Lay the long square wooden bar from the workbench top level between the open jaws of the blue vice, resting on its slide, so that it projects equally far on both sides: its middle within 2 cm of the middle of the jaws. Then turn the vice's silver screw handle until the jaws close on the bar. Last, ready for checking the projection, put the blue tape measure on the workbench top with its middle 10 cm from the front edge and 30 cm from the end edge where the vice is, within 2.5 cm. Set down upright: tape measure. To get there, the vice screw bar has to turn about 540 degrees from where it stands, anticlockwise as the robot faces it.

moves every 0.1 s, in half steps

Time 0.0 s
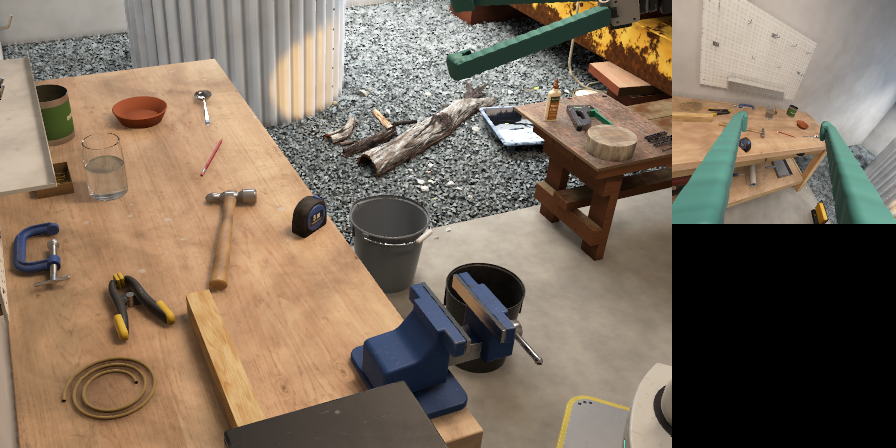C534 R558630595406529519512477596190e742586480

R500500500500500500460
R489506488499494498460
R470518473498486494460
R452528459498478491500
R441534444497470490500
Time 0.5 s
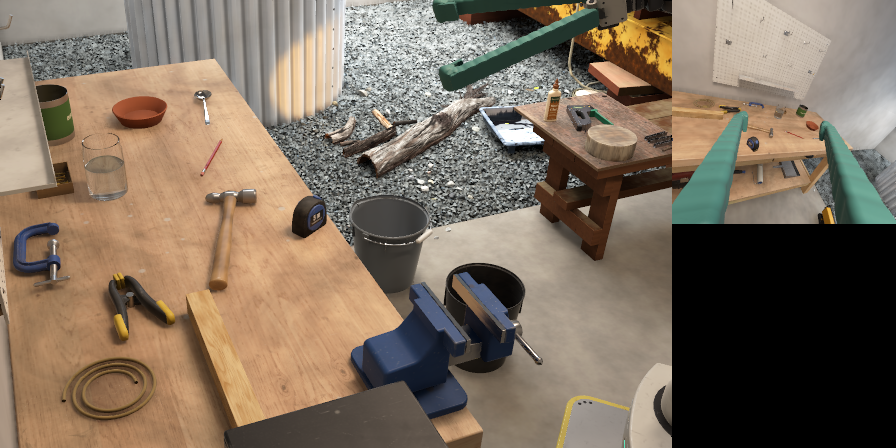C534 R550634589406534508500477597184e739583486

R434538439496466488460
R433540438493464488460
R433540438493462488460
R434540439493462488460
R436540438493462488460
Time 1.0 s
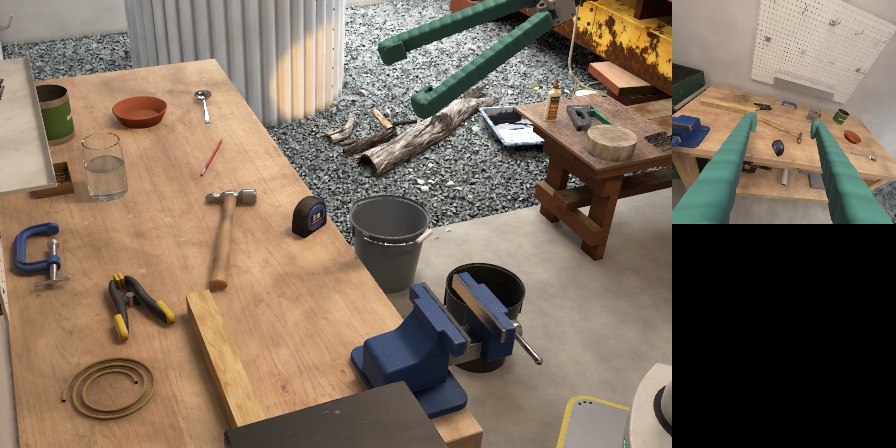C534 R533645572414546478468483593140e721576508

R437538440494464489460
R437538442493464490460
R438536441493462490460
R437538442494462489460
R438536441496462491460
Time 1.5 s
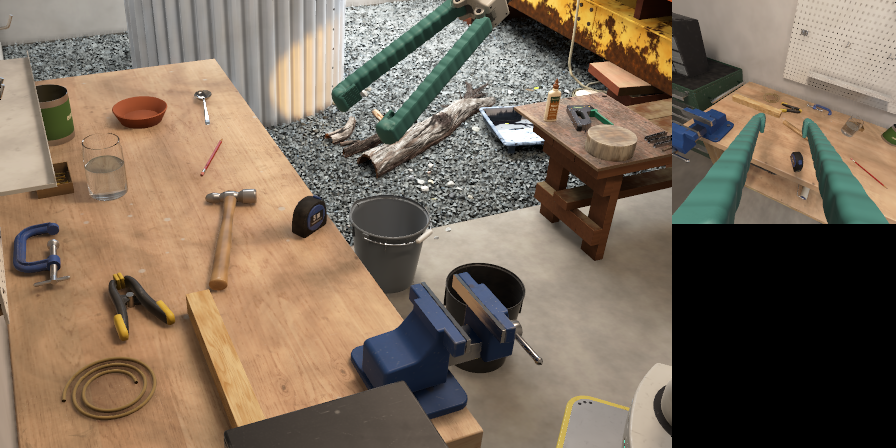C534 R516655556431554452438491578095e695573532

R440536443494464492460
R438536444494464492467
R437538442494464492500
R437538442497464492500
R438536441496464495500
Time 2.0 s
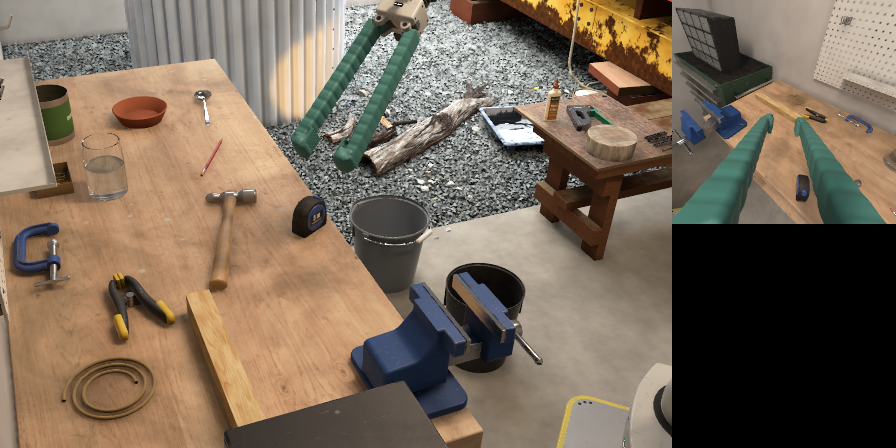C534 R499665540456559432416500554057e660578550

R440536443496464495500
R441536444498466494500
R440536443499466496500
R438536441499466498500
R437538442499468498500
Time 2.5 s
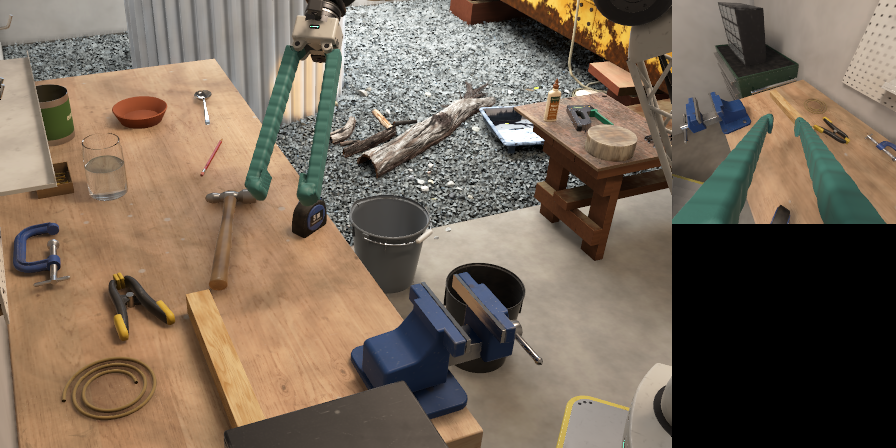C534 R483675524484563424403504524057e623592559

R440536443500470500500
R439536446501470502500
R439536446503470500500
R438536444504472502500
R440534443504472505500
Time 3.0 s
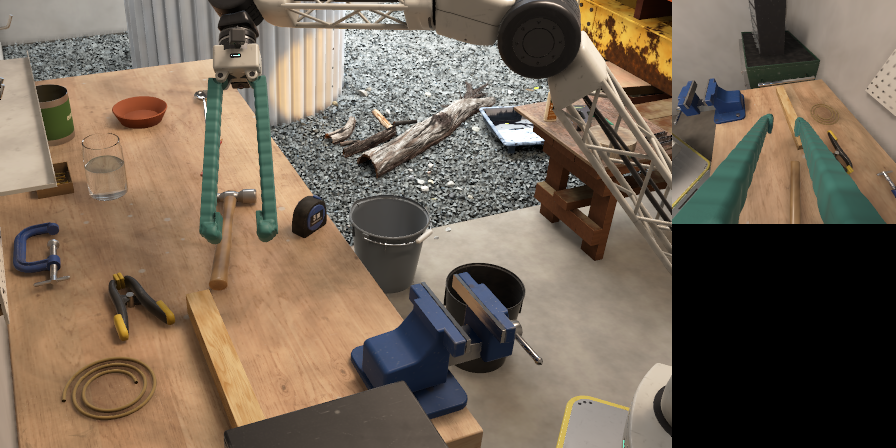C534 R467684509507567427400505495057e588614557

R443534448505474506500
R444534449505476506500
R453526458502480506500
R463520468500486507500
R480510483499494506500
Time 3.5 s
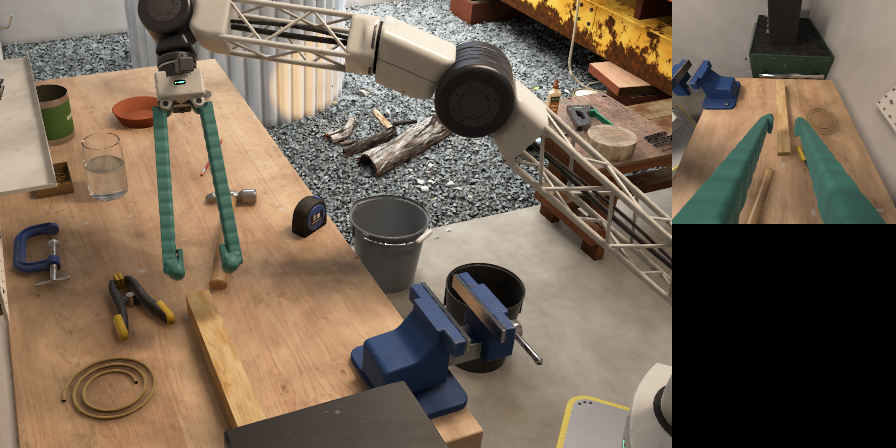C534 R455692498517572433403500476057e563637550

R492502493
hold
hold
hold
R500498500500500500500
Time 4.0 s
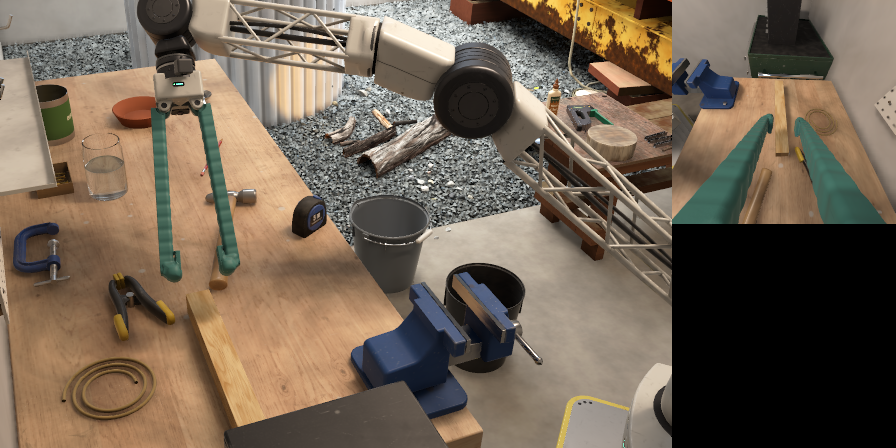C534 R454692497516572432403500477057e563637550

R500504497500498500500
R505524486500490500500
R509546476500484500500
R510562470500482500500
R511564474500484500500
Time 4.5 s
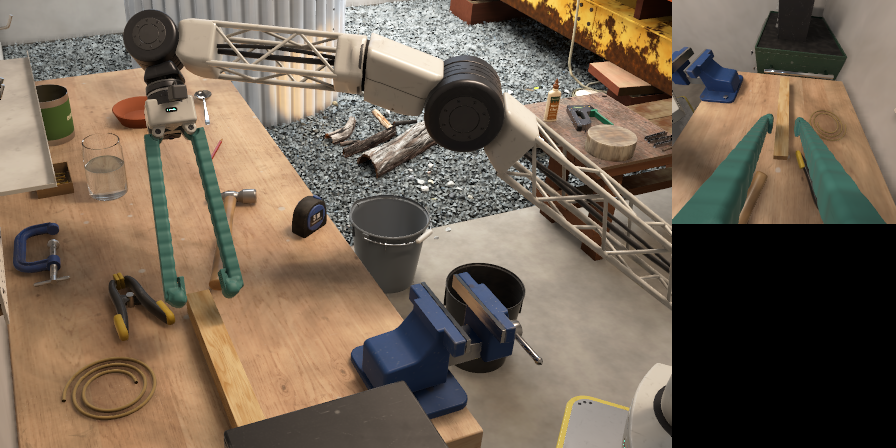C534 R456701493522572434405500467057e559642547

R510562480500490500500
R508558487
R504548492
R502536496
R502518499
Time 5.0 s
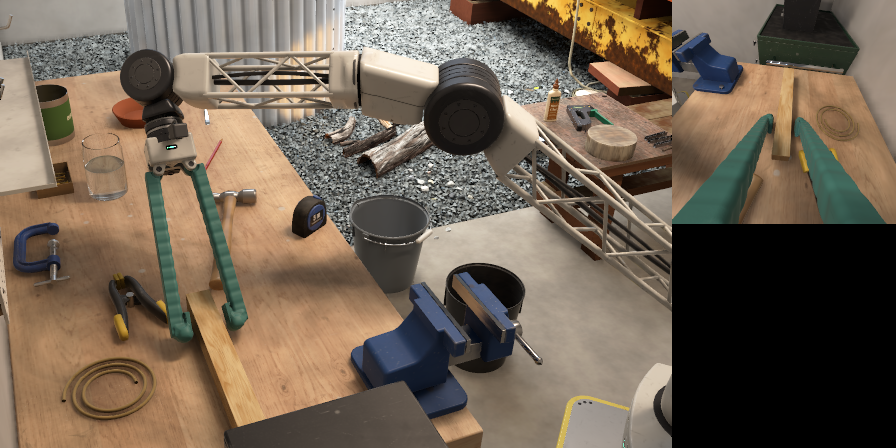C534 R457716489526571435407500463057e558642544

hold
hold
hold
R500500500500500500460
R500500500500500500460
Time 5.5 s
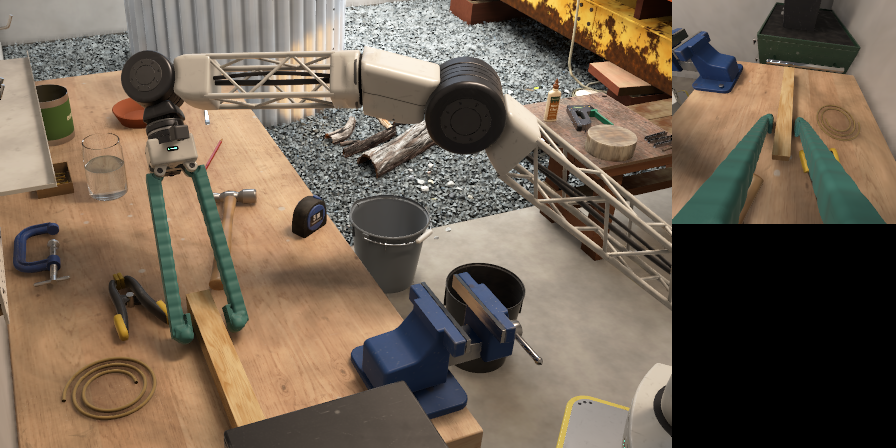C534 R458716489525572435407500463057e559641544

R500500500500500500460
R500498500
R500498500500500500460
R500498500500500500460
R500500500500500500460
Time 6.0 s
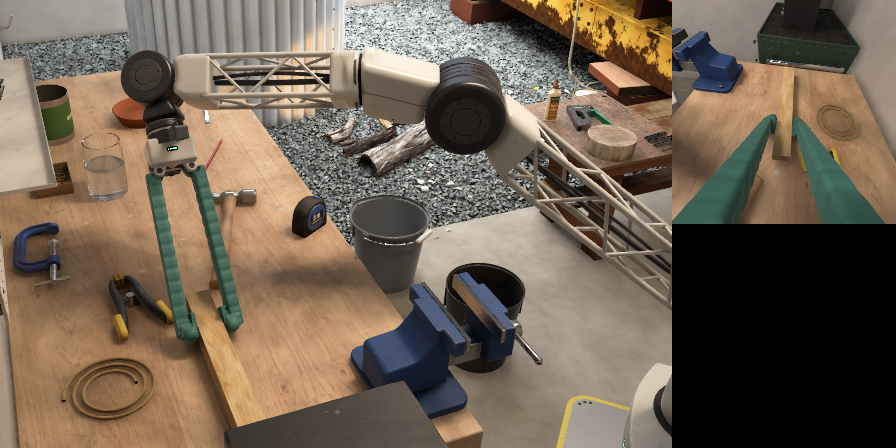C534 R457716489525572435407500463039e559642544

hold
hold
hold
R506474501500500503500
R511446502501500504500
R518418501502500509500
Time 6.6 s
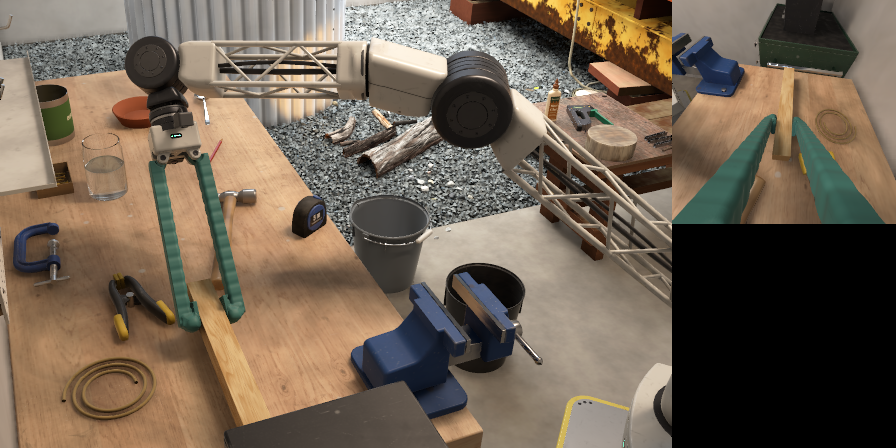C534 R459709490523573436407498463039e561639544

R523408500501500512500
R531398504500500513500
R536398505498500511500
R552408506498498507500
R568418507498498504500
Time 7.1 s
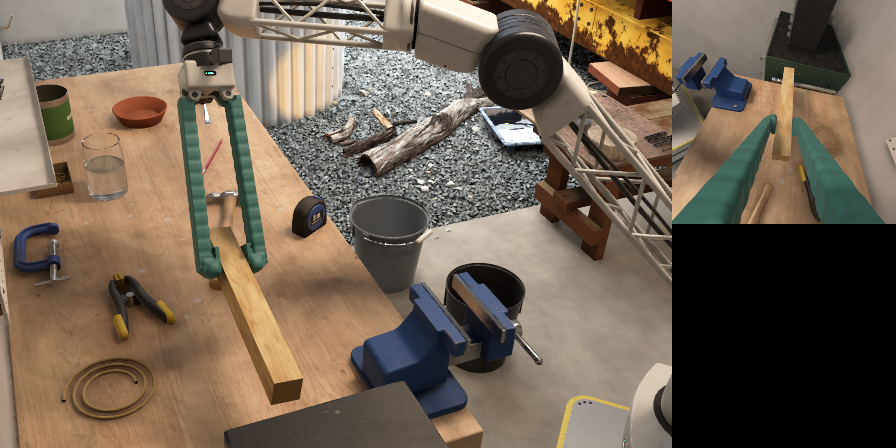C534 R470683491516575436408488463039e577621543

R584438509
R598456511500498497500
R606476511500498493500
R607492510500498490500
R608502511502498489500
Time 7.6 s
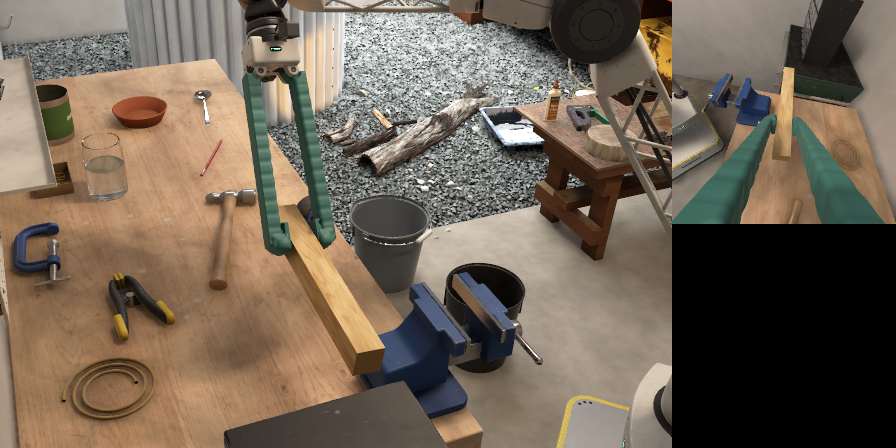C534 R494676493518574435408490463039e602602543

R607504512502496489500
R608504514502496489500
R608504511500498490500
R608504511501498492500
R604504512501498492500
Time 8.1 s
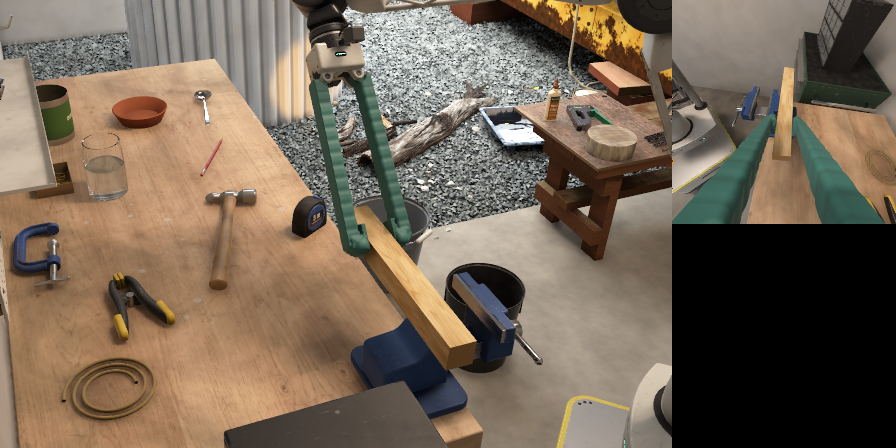C534 R526678496524572435407497463039e625589542

R593504510
R582504509501498494500
R565502506
R548500507499500496500
R525500504
